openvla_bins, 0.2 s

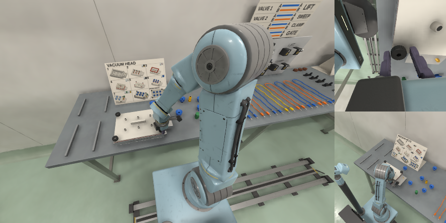R -25 112 627, 0 66 75, -49 -65 58, 39. Base. Camera 624, 0 -66 -75

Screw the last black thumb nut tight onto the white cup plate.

132 125 130 128 76 72 138 128 128 128
